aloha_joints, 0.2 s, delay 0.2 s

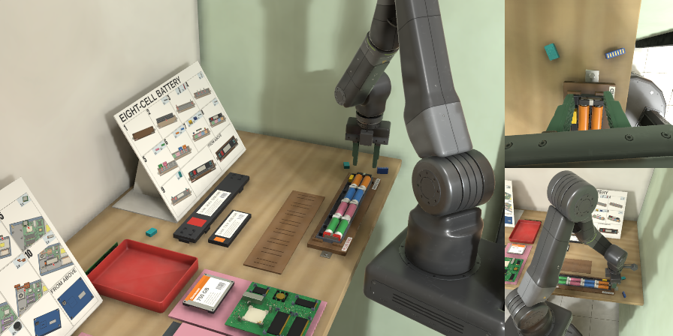R joints 27 38 108 -6 30 44, 389 -255 63, 4 -8 -100, -91 -40 0, 41. Torso joints 456. Base. Camera -291 1043 842, 56 -67 -49, -77 -64 -1
[0.475, 0.660, 1.879, -0.104, 0.532, 0.768, 0.37, 0.456, 0.000, 0.000, 0.000]

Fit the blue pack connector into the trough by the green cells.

[0.658, 0.731, 1.709, 0.004, 0.694, 0.277, 0.42, 0.456, 0.000, 0.000, 0.000]
